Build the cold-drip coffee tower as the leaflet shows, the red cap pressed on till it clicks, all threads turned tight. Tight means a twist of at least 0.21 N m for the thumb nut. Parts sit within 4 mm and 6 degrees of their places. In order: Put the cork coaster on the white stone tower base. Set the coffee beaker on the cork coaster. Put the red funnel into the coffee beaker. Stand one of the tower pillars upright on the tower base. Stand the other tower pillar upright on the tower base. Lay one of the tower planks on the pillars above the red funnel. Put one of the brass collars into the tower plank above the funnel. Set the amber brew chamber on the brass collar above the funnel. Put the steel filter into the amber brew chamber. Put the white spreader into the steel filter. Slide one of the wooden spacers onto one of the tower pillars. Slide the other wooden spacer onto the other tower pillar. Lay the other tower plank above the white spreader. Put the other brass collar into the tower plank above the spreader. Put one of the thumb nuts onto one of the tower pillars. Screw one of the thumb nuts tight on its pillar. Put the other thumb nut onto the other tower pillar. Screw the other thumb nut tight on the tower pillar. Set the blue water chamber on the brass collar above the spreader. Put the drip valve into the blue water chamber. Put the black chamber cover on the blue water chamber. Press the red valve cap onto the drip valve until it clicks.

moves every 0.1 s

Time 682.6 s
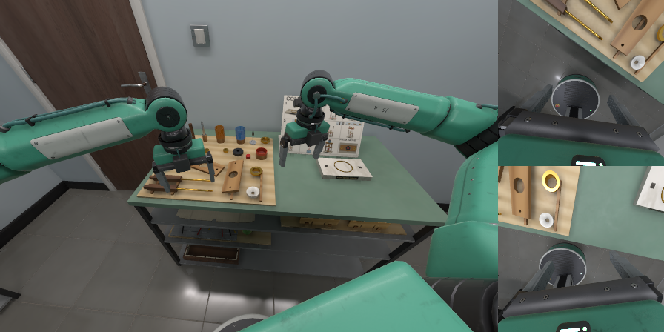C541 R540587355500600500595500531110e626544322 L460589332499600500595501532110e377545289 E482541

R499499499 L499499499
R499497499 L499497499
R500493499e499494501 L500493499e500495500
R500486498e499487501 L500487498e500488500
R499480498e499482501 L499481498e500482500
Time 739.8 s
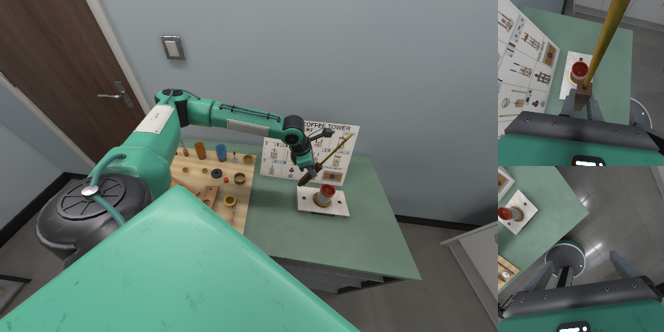C549 R628583266500600500578500438110e649541176 L566627351554584492486500401022e441571369 E538549

L553485494499499488500
L554489494499499488500e538510499
L553495494499500489500e540511497
L551500494499500489500e538514495
L545507494499500490500e534518493
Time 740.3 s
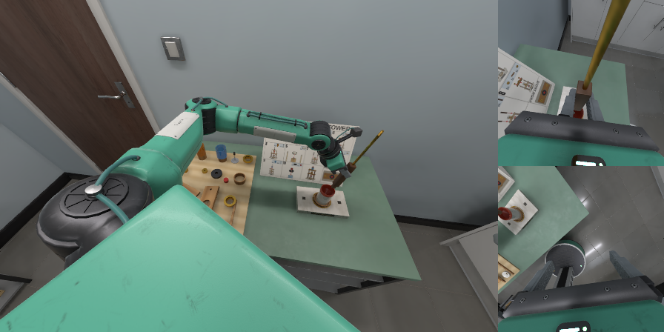C549 R628584266500600500578500438110e648541176 L595625348569571490486500401022e462577369 E538549

L533517495499500492500e526520492
L521527497500500495500
L514538498500500496500
L511542498500500497500
L508536499500499498500
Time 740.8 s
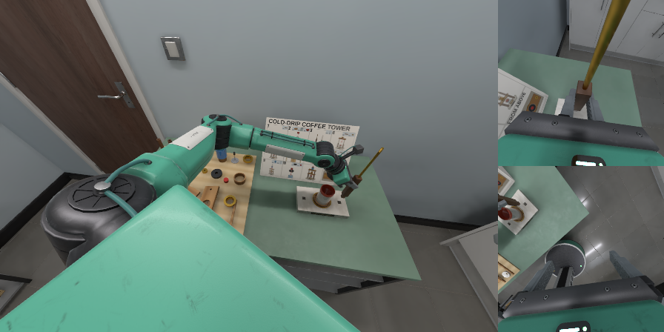C549 R628583266500600500578500438110e648541176 L605640346575566489485500401022e472589364 E538549

L505525499
L501512499500500499500
hold
hold
hold
hold
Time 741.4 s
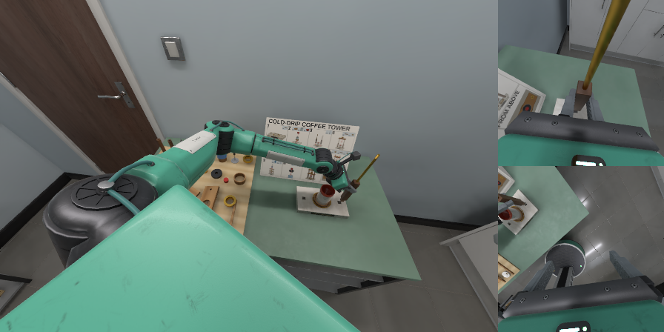C549 R628584266500600500578500438110e648541176 L607647346576565489486500401022e473593362 E538549

hold
L498499500
L497498500
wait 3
L499500499
L499503500
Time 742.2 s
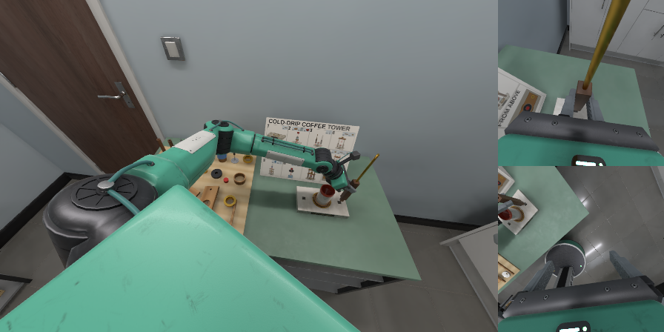C549 R628584266500600500578500438110e648541176 L607647346576565489486500401022e473593362 E538549

L499504500
L498504500
L498505499
L498505499e503500499
L499505499
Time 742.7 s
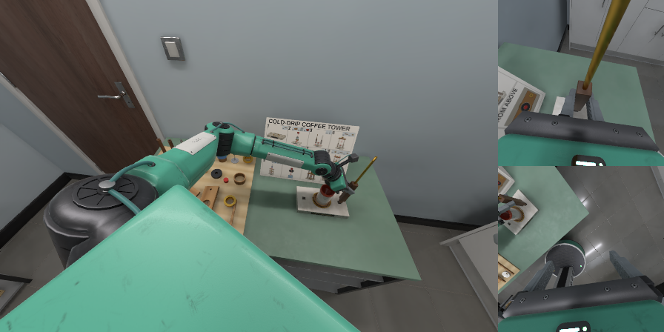C549 R628584266500600500578500438110e648541176 L607651346576565489486500401022e473594361 E538549

L499504500
L498505500
L498504500
L499505499
L499506499
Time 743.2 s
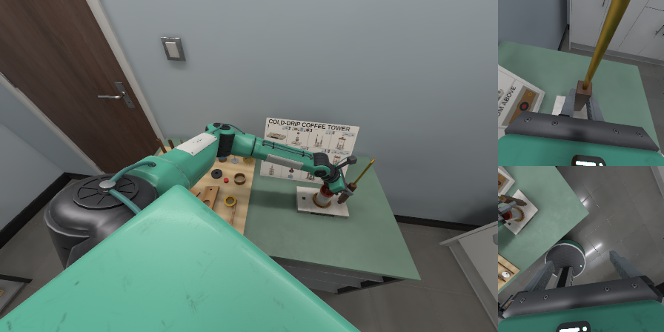C549 R628584266500600500578500438110e649541176 L607653346576564489486500401022e474595361 E538549

L499509500
L500511500
L500504500
L499503499
L499503499
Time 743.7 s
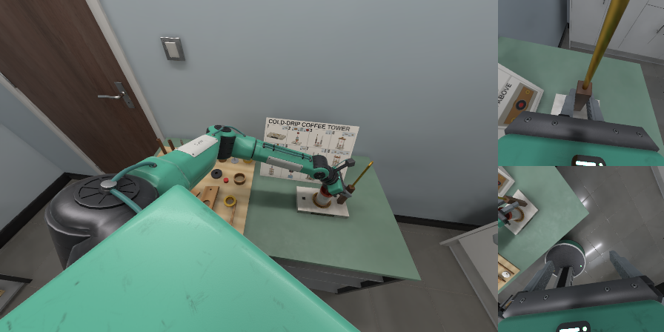C549 R628584266500600500578500438110e648541176 L607657346575565489486500401022e474597360 E538549

L499502499
hold
hold
L499499500
hold
hold
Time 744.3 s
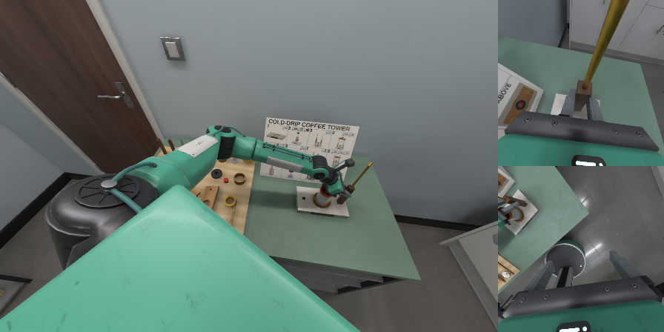C549 R628584266499600500578500438110e648541176 L607657346576565489486500401022e474597360 E538549

hold
hold
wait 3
L499499499500500500514
hold
L498498500
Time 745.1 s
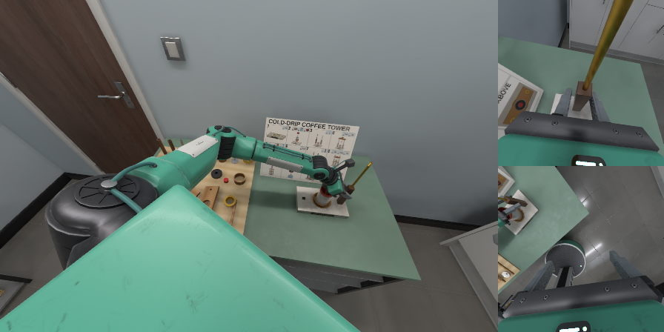C549 R628584266500600500578500438110e648541176 L607657346575565489486500401036e474597360 E538549

L492494501
L484489501
L474482502
L466477503501500501500
L457480504501500504500
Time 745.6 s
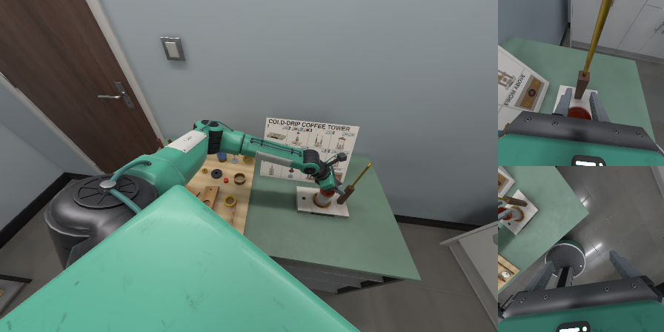C549 R628584266499600500578500438110e648541176 L595649348575566490486501401036e464594363 E538549

L450489503501500508500
L444496502501500511500e464479508
L441499502501501512503
L442501502501501512500
L442505501501500513500
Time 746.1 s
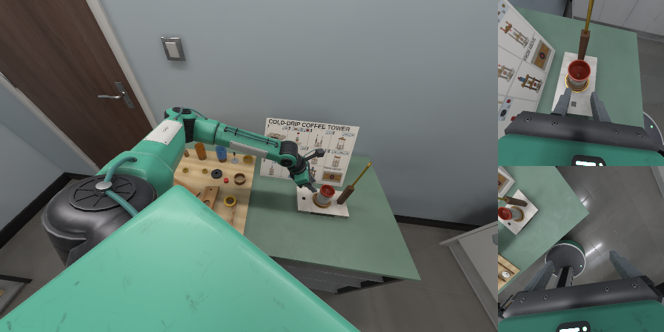C549 R628584266500600500578500438110e649541176 L565648350560579492486500401039e443584367 E538549

L441506500502500513500
L440507499502500513500
L441507499501500512500e467485496
L442507499501500512500
L441507498501501513500
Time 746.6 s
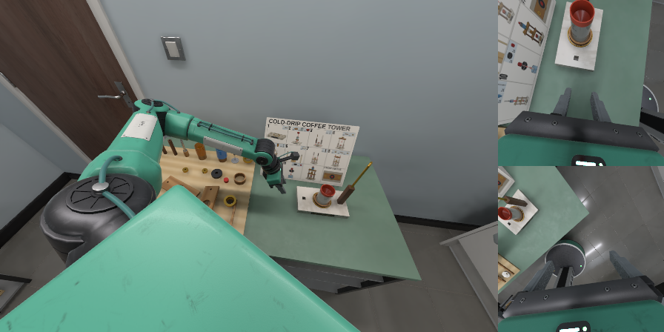C549 R628583266500600500578500438110e649541176 L534651350541591495486501401039e423576364 E538549

L441506497501501513500
L441506497502500513500
L441506496502500512500
L442506495501500512500
L440506495501500513500
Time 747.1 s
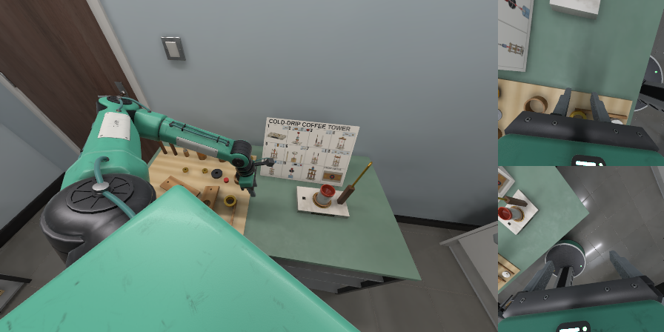C549 R628583266500600500578500438110e649541176 L503654348520598497486500401039e405571357 E538549

L442505495502500513500e473488485
L442505494502500513500e472487484
L443505493501500512500
L442505493501500512500
L442505492502500512500
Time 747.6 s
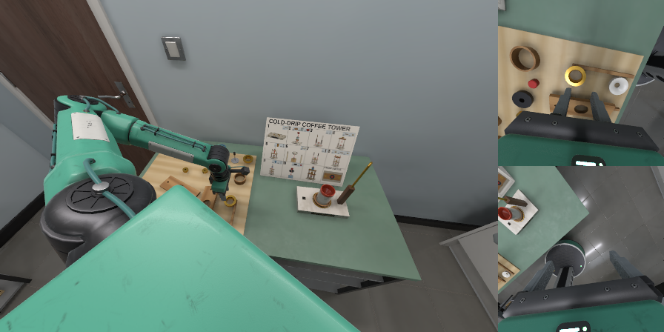C549 R628584266500600500578500438110e649541176 L472657346498600500486500401039e389565347 E538549

L442505492502500513500
L443504491502500513500
L443504491502500512500
L444503490501500512500
L443503489501500512500
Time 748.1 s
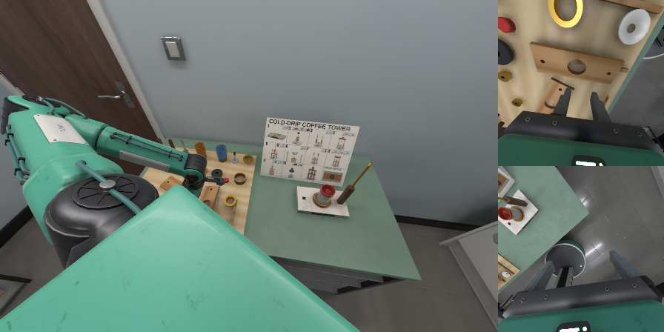C549 R629583266500600500578500438110e649541176 L441660341475597503486500401039e376558334 E538549

L443504489502500512500
L444503488502500512500
L445503487502500512500
L445503487502500512500e488489480
L444503487502500512500
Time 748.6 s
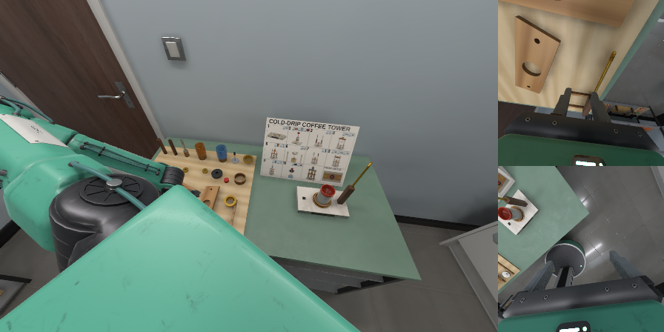C549 R629584266500600500578500438110e649541176 L410662335455589507486500401039e367551322 E538549

L445503486502500512500
L445503485501500512500
L447502486501500512500
L457501489502500510500
L469501491502500507500e497495495
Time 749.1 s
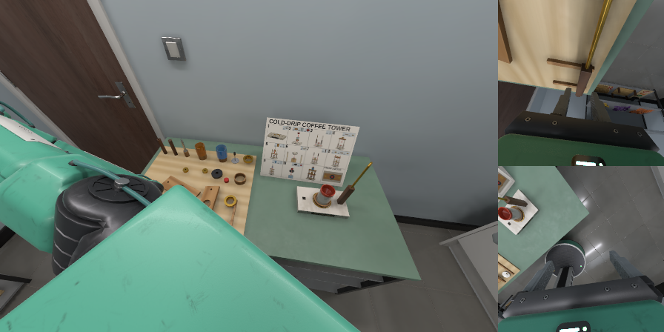C549 R629584266500600500578500438110e649541176 L384664329438578510485500401039e365544316 E538549

L483500495
L493499497500499502500
hold
L501500499500500500500
hold
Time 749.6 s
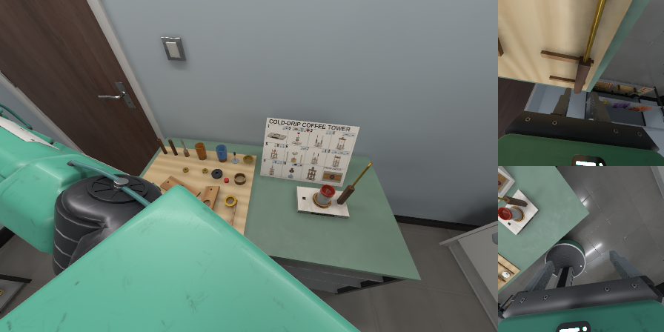C549 R629584266500600499578500438110e649541176 L381664328436577509486500401039e364544315 E538549

hold
L500504501
L500512503500501500500
L500519503
L499523501
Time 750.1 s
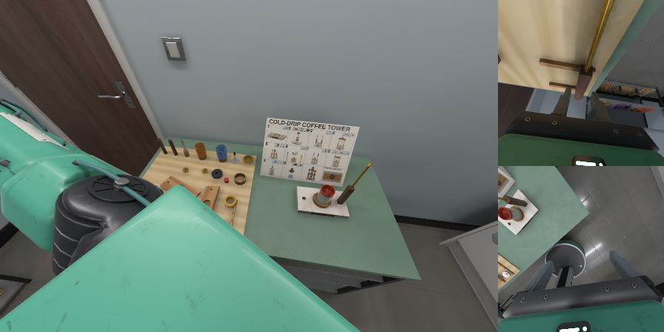C549 R629584266500600500578500438110e649541176 L381670329436577510485500401039e366548320 E538549

L499521500
L500517499
L500511499
hold
hold
hold
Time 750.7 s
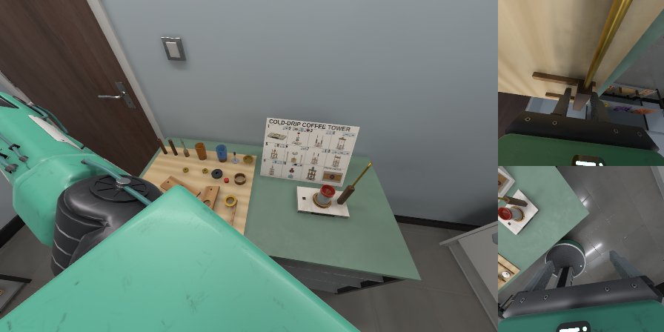C549 R629584266500600500578500438110e649541176 L381677329437577510485500401039e370553326 E538549

hold
hold
L501500499
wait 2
L500499499500500500474
hold
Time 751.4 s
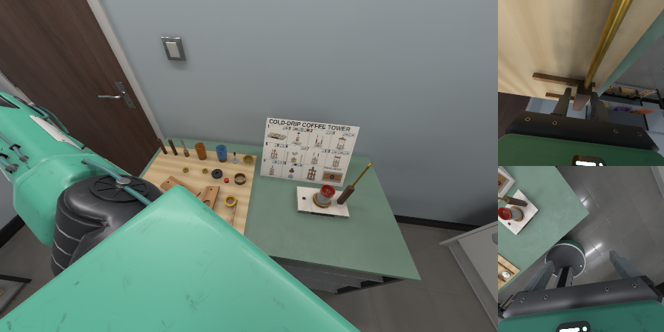C549 R629584266500600500578500438110e649541176 L381677329437577510485500401031e370553327 E538549

hold
hold
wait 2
L501491499
L503483500500500499500
L512486503500500497500
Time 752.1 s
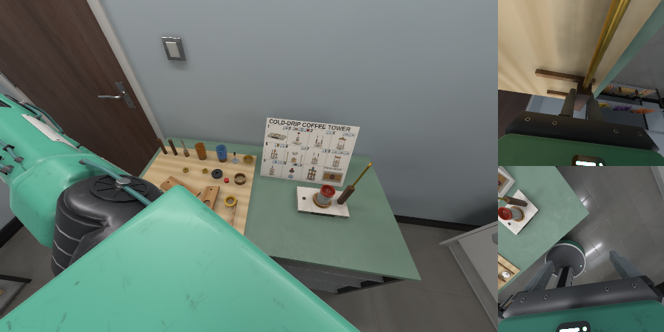C549 R629584266500600499578500438110e649541176 L382674329437577510485500401022e369551324 E538549

L523491507499500495500
L535490511499500492500
L543485513499500489500
L549484514498500488500
L551485514498500487500
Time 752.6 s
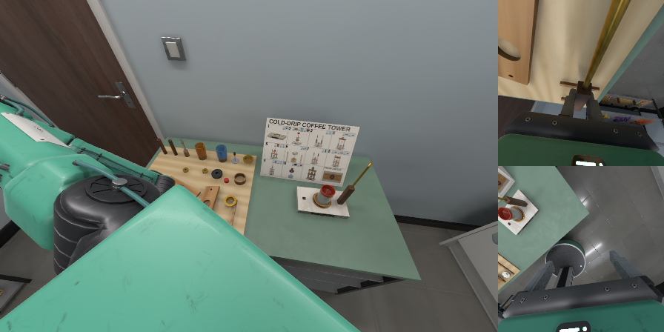C549 R629584266500600499578500438110e649541176 L401668335450586507485500401022e368549322 E538549

L552486514498500487500
L552487513499500487500
L553488512499500487500
L552487511498500487500
L553487511498500487500
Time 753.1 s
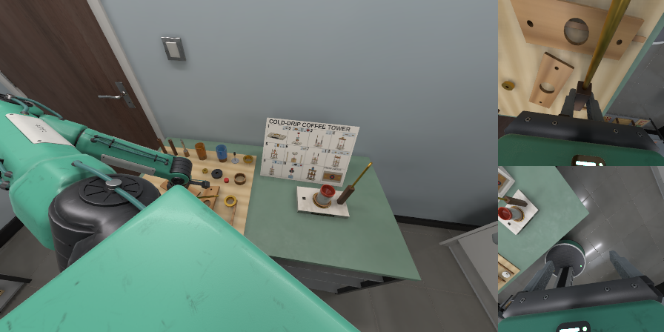C549 R629584266500600499578500438110e649541176 L430661342472596504485500401022e370553326 E538549

L552487511498500487500
L553487510498500487500
L553486509499500487500
L553487508499500487500
L554488508498500486500
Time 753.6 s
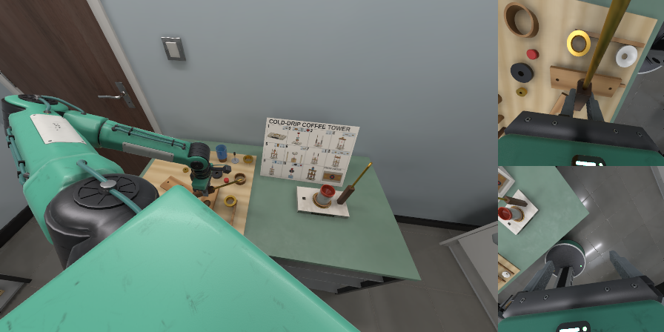C549 R629584266500600500578500438110e649541176 L459654348496600501485500401022e377559336 E538549

L554490508498500486500
L555491507498500486500
L555492505498500486500
L555493505499500487500e525509523
L555493504499500487500
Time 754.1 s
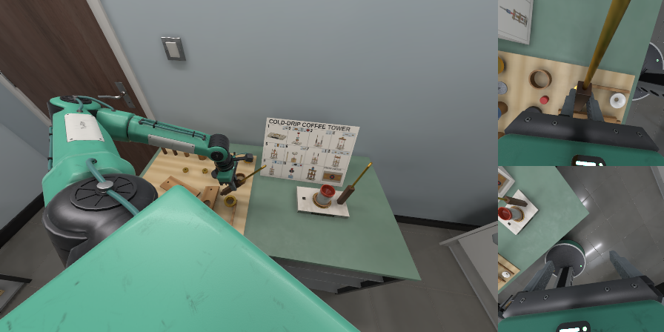C549 R628584266500600500578500438110e649541176 L486650351519598497485500401022e389564347 E538549

L556493504498500486500
L555496502498500486500
L555497502498500486500
L555498501498499486500
L555498501499499486500e534513516
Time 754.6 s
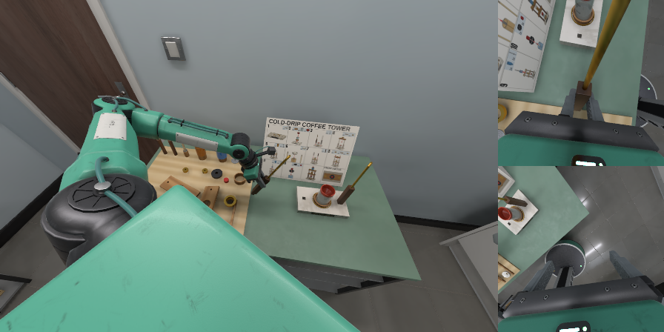C549 R628584266500600500578500438110e649541176 L519648353545589493486500401022e405571357 E538549

L555498500499500487500e535514515
L555497499499500487500e535518512
L555498498498500486500e535519510
L555498498498500486500
L552500498498500487500
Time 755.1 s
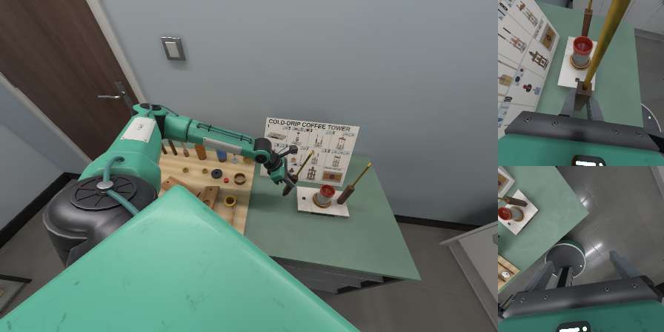C549 R628584266500600500578500438110e649541176 L550647353565575490485500401022e423580363 E538549

L548501497499499488500
L537501498499499490500
L525502498500500493500
L511501499500500496500
L502500499
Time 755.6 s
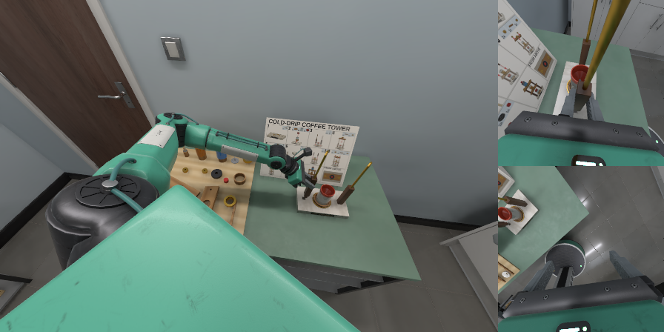C549 R628584266500600500578500438110e648541176 L568648352576564489486500401022e435588364 E538549

hold
hold
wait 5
L498500500
L498502500
L498504500
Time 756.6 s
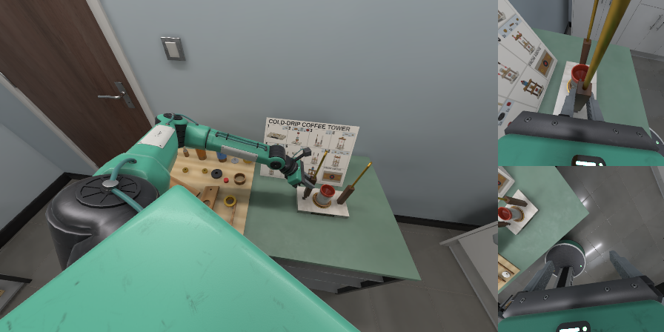C549 R628584266500600500578500438110e649541176 L567649352576564489486500401022e435588364 E538549

L499505499
L499505499
L499505499
L499505499
L499505499
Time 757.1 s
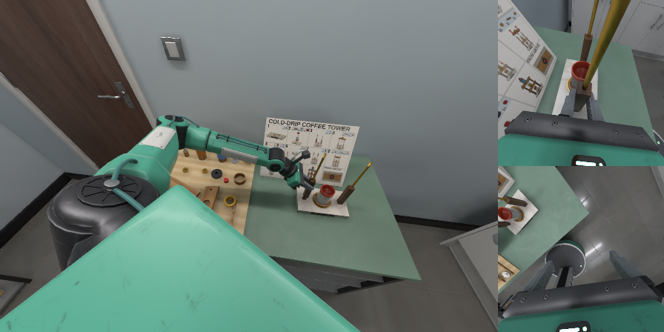C549 R628584266500600500578500438110e649541176 L567652352576564489486500401022e435590364 E538549

L499504500
L499506500
L500505499
L499504499
L499504499
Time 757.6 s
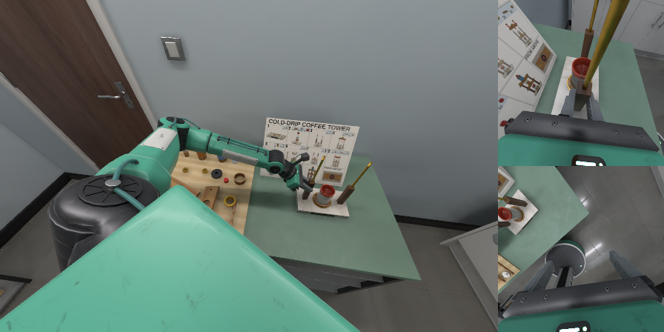C549 R628584266500600500578500438110e649541176 L567655352576564489486500401022e435591363 E538549

L499505499
L499505500
L499504500
hold
hold
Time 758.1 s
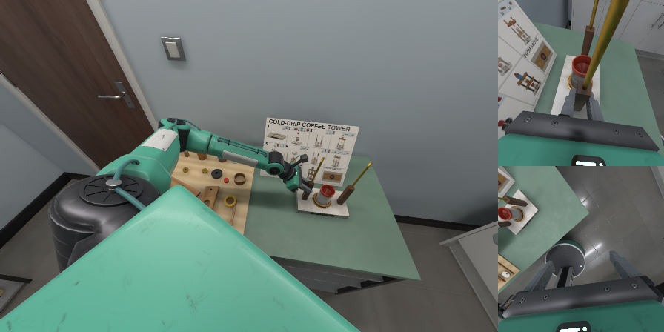C549 R628584266500600500578500438110e649541176 L567657352576564489486500401022e436592363 E538549

hold
L499499500500500500500
hold
hold
hold
L500500499501500500514
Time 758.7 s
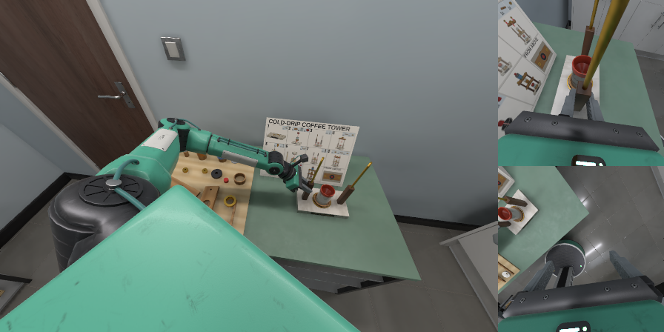C549 R628584266500600500578500438110e649541176 L567657352576564489486500401023e436592363 E538549

hold
L499499499500500500500
hold
L498498500
L492494500
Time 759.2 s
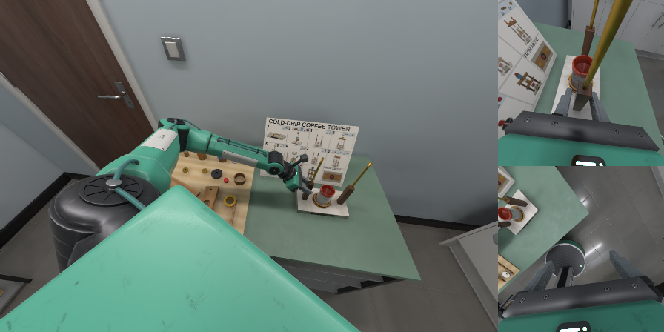C549 R628584266500600500578500438110e649541176 L567657352576564489486500401036e435592363 E538549

L484489501
L475482502
L471479502501501500513
L473486500503504502500
L475497498505507504525
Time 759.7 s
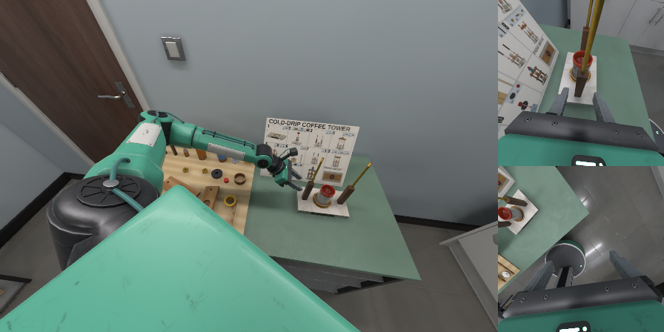C549 R628584266500600500578500438110e649541176 L554649353574566488482503402059e424585362 E538549

L473504497507510505500
L469505496509512506513
L465506495509513507500
L464506496509513508513
L464506496510513508500
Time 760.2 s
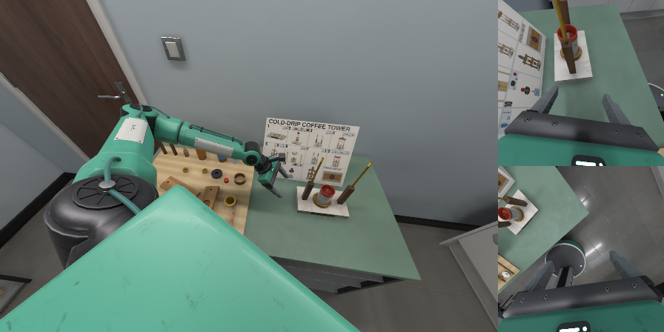C549 R628584266500600500578500438110e649541176 L536653352562577484459515410088e415578361 E538549

L465507497510513507500
L465507497509513507500e485487496
L465507497509513507500
L465506497510513507500
L464507497510513508500
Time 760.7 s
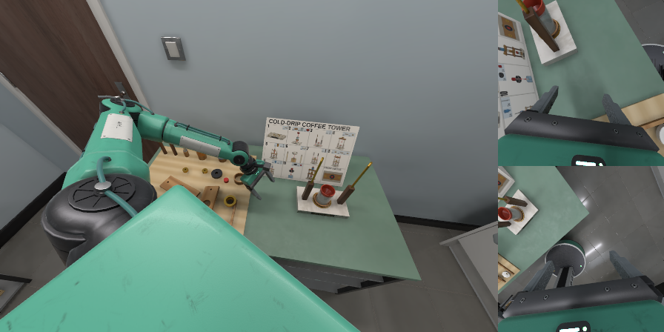C549 R628584266500600500578500438110e649541176 L517656351548587486437523426088e405572357 E538549

L464506497510514508500
L465506497509514507500
L465507497509513507500
L465507497510512508500
L465506498510513508500
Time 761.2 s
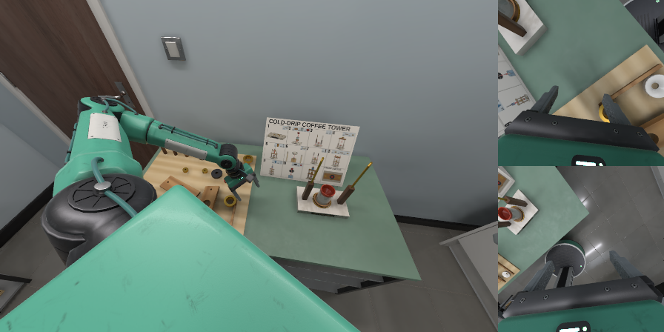C549 R628584266500600500578500438110e649541176 L499660350532594492418524449088e396568352 E538549

L465506498509513507500
L465506498509513507500
L465505497510513507500
L466505498510513507500
L465506498510513507500
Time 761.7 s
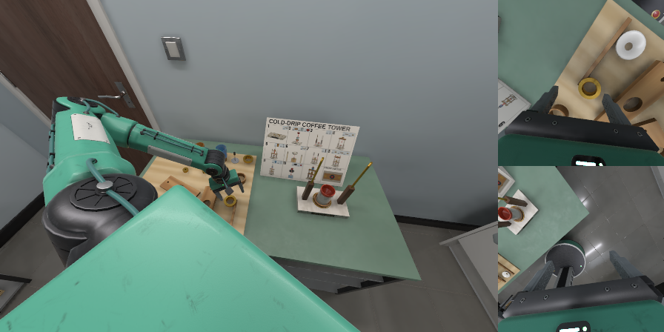C549 R628584266500600500578500438110e649541176 L480664349519598503405519475088e387565346 E538549

L465506499510513508500
L466505499509513508500
L466505499509513507500
L466505498510513507500
L467505499510512507500
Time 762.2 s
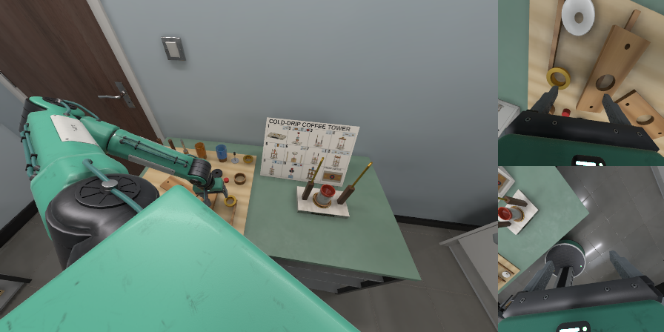C549 R629584266500600500578500438110e649541176 L461667349508598518400508501088e379561338 E538549

L469504498509511507500
L476503499507509505500
L484502499504507503500
L492501499502503502500
hold
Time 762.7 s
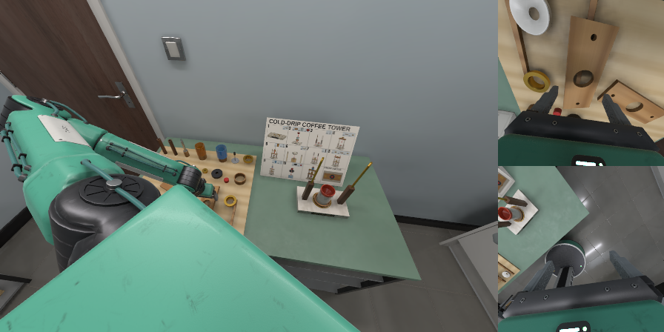C549 R629584266500600500578500438110e649541176 L452668349503597526401500514088e375558333 E538549

L500499499
hold
L500501500500500499500
L499509501499501494500
L499517501499502488500
L500519501499501485500
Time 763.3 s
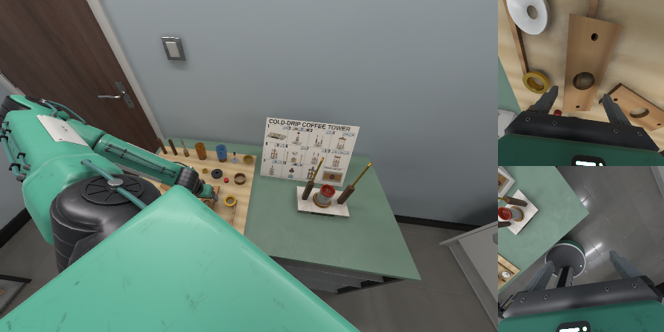C549 R629584266500600500578500438110e649541176 L452672350512596524402509515088e374558332 E538549

L500517499498500486500
L500509499498500491500
hold
hold
hold
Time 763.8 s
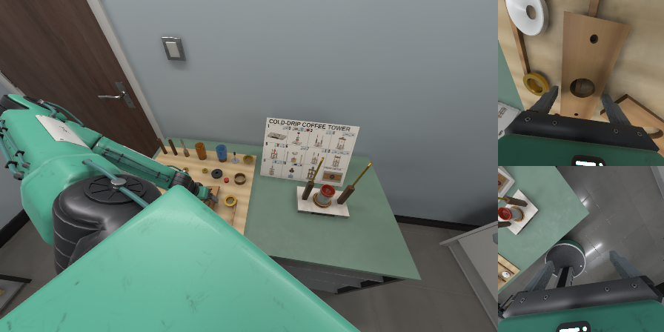C549 R629584266500600500578500438110e649541176 L452677350525594522404522515088e374557332 E538549

L500500499501500500477
hold
hold
hold
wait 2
L500491499500500502500
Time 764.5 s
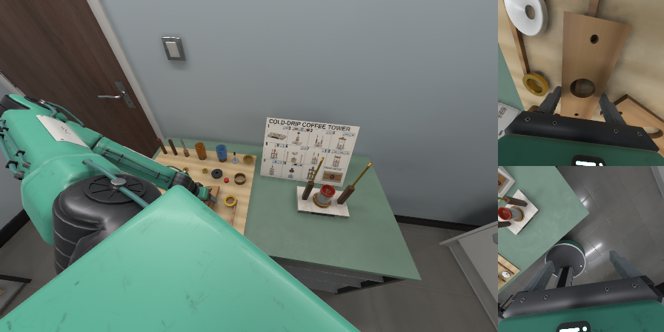C549 R629584266500600500578500438110e649541176 L452677350525594523404522515075e374557332 E538549

L500481500500500504500
L504472502501498505500
L510467504501496505500
L521468508501492505500
L532472513501488505500
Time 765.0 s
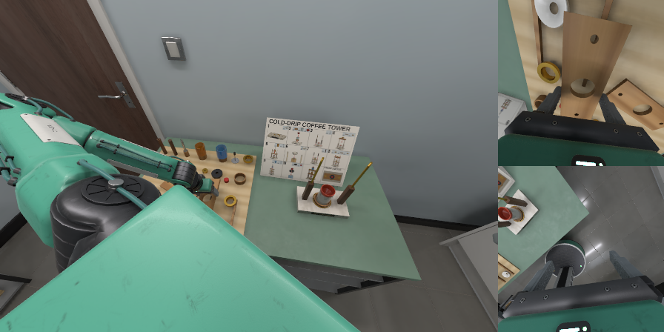C549 R629583266500600500578500438110e649541177 L457663352515596525401513509075e373556330 E538549

L538475516500486505500
L539474516500486505500e531518535
L539472514500486505500e536514536
L537470513500486505500e540510535
L536469511499486505500e542505534
